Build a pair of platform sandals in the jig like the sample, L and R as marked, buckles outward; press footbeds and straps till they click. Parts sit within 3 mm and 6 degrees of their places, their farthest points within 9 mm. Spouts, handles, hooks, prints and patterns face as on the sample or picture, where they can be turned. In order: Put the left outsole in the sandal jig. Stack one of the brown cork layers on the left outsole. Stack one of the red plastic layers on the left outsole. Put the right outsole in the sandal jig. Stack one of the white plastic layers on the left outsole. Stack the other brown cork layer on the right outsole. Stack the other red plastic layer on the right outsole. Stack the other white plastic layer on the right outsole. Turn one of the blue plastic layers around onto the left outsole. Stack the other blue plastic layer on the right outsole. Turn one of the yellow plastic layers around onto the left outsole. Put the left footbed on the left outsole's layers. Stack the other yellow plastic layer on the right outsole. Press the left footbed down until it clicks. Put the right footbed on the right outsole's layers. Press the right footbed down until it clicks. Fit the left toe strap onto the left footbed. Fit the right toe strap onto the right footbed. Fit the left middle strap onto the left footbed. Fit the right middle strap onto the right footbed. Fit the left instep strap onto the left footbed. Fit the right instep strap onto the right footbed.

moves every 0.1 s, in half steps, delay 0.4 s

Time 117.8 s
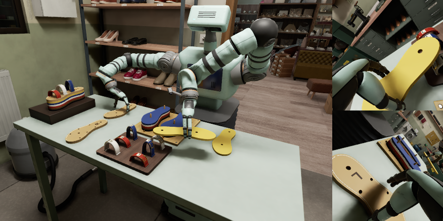C524 R442611513499600496588499453080t513493604i517586605m503586605e440559593 L521592421505600498516501599065t513499605i518423605m503419605e584507433

L500494512501536502500
L502496512500536500500
L501498513500538500500
L501498513500538500500
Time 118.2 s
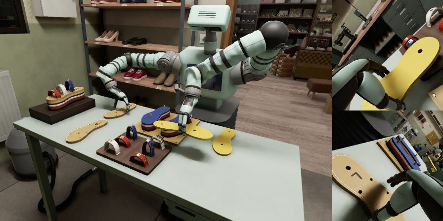C524 R442611513499600496588499453080t513493604i517586605m503586605e441560593 L520591424504600497544501590065t513499605i518423605m503419605e591509429

L503498514501536502500
L504498516503536501500
L502498520500536500500
L503500521500538500500
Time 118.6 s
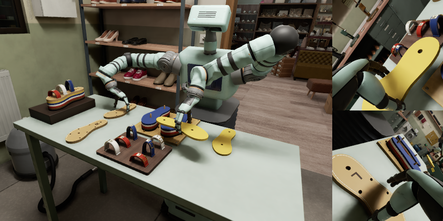C524 R442611513499600496588499453080t513493604i517586605m503586605e441560593 L520591427503600496567501574065t513499605i518423605m503419605e598512426

L502498524500538500500
L503498526501536502500
L503500530501536502500
L503498533500538500500
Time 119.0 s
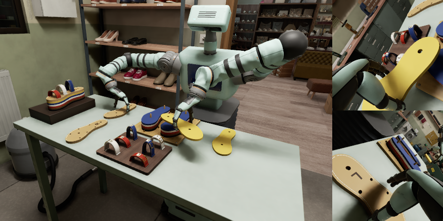C524 R442611513499600496588499453080t513493604i517586605m503586605e441560593 L520592430502600495584501555065t513499605i518423605m503419605e603515424

L502498536500538500500e503496501
L502500540500536500500
L501500543500536500500
L502500545502538499500
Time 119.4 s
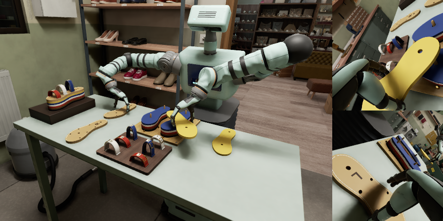C524 R442611513499600496588499453080t513493604i517586605m503586605e441560593 L520592436500600495596501529065t513499605i518423605m503419605e606517423

L501500547502538499500
L501502550501536502500
L500504553501536502500
L501506555500538500500
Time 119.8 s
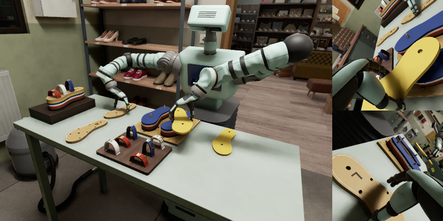C524 R442611513499600496588499453080t513493604i517586605m503586605e441560593 L520593446499600495600500496065t513499605i518423605m503419605e605517423

L501510555500536500500
L500512548500532500500
L501510538501526502500
L503504521501514502500
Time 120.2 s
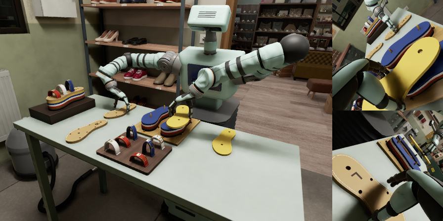C524 R442611513499600496588499453080t513493604i517586605m503586605e441560593 L519594456498600495596501472065t513499605i518423605m503419605e601517423

L502500508
hold
hold
R502510503 L502502499
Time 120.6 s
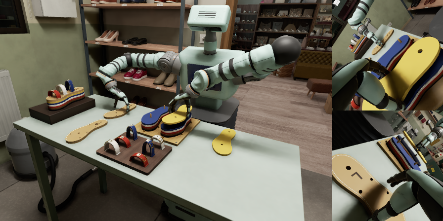C524 R442611513499600496588499453080t513493604i517586605m503586605e440560593 L518596466497600496587501451065t513499605i518423605m503419605e596519423

R504520503 L499508498497500499500
R503518501 L500510500
R501510502 L503510501498500501500
L503512501
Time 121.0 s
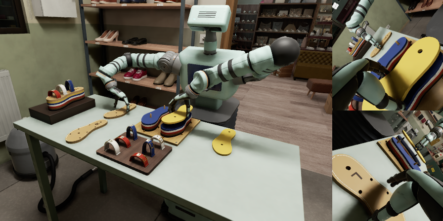C524 R442613513499600496588499453080t513493604i517586605m503586605e441560593 L518597466496600496587501451065t513499605i518423605m503419605e596520423

R503498501 L503514501i499508501m501505500
L504514503
L504512503
hold
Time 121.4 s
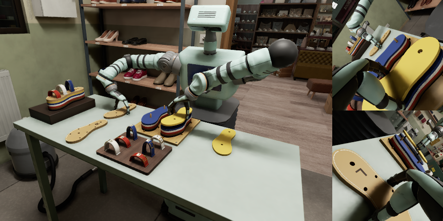C524 R442616513499600496588499452080t513493604i517586605m503586605e441562593 L518600465497600495587500451065t513499605i518423605m503419605e595522422

hold
Rt499500500
L501498502
hold
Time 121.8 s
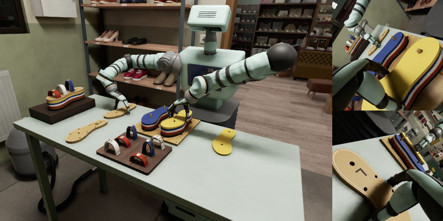C524 R442616513499600496588499453080t513493604i517586605m504586605e441562593 L518603465497600495587500451065t512499605i518422605m504419605e594524421

Re503530498
Re510562497
Re513570495
Re513566490
hold
Re502514495
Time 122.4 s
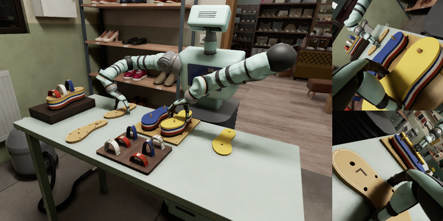C524 R442616513499600496588499453080t512493604i517586605m503586605e442569593 L518603466496600495587500451065t512499605i518422605m504419605e594524421

Rt501500500
hold
hold
Rt500506500i500496500m500495500 L503498501t501494500i500504500m500503500
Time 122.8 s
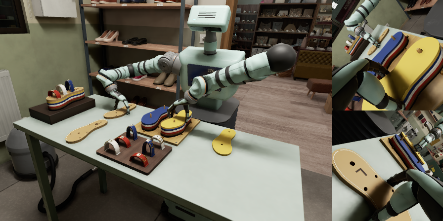C524 R442616513499600496588499452080t512493604i517586605m503586605e444578592 L518603466496600495587500451065t512499605i518423605m504419605e594524421

R503498501 L503500501t500501500i500501500m500501500
Ri500496500m500495500 Li500499500m500499500
R502498499t500505500i500496500m500495500 L503496501t500501500i500498500m500498500
Rt500506500i500496500m500495500 L503482501t500501500i500497500m500497500
Rt500506500i500496500m500495500 L508468498t500502500i500497500m500497500
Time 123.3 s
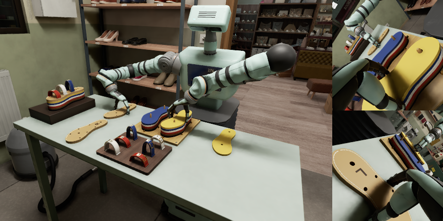C524 R442616513499600496588499452073t513497605i517582606m503583605e444578592 L518603466496600495587500451067t513500604i518422605m504419605e594524421

Rt500502500i500496500m500499500 L530466483t500506500i500495500m500496500
Ri500496500 L556474469i500496500m500498500
Rt500503500i501500500 L577486457i500497500e592498501
R503496501t500511500i500496500m500497500 L585496452502500499500e605510503
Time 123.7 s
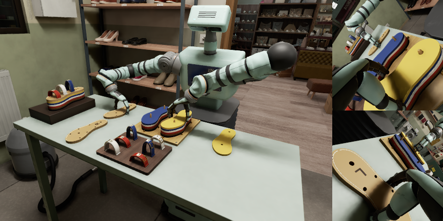C524 R441616513499600496588499453066t513500604i517578605m503580605e444578592 L519599465496600494587500450073t512502604i518418605m504415605e595522422

R503486501t500519500i500491500m500494500 L589500454e609520510
R504472500t501523499i500487500m500492500 L593506457e609526519
R511454496 L596512462501498497500e610528528
R525440488t501522499i500486500m500490500 L594518468e600526535
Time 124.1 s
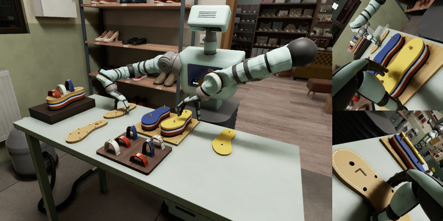C524 R442616513499600496588499452065t513501604i518577605m503580605e444578592 L533596456496600495587501451081t512507604i518414605m504414605e616521422

R547436474i499486500 L589530471
R567440460 L580540475
R579454453 L556546485
R584464450e473480448 L528546493
